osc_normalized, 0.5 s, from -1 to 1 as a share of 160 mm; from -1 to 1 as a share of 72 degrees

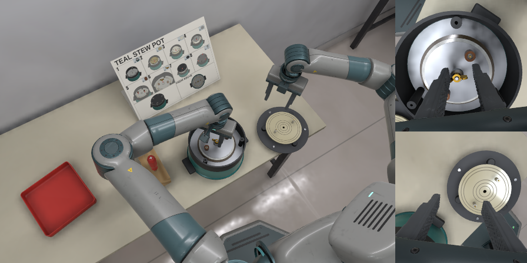R 587 -197 182, 0 0 -100, -77 -64 0, 72. L 537 85 137, 0 1 -100, 66 75 1, 39. Base. Camera 121 307 1227, 40 -15 -91, -36 -93 0

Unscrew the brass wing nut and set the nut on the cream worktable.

[0.003, -0.006, -0.003, 0.000, 0.000, 0.000, -0.13, 0.239, -0.015, -0.002, -0.002, 0.000, -0.098, 0.38, 0.000, 0.000, 0.000]
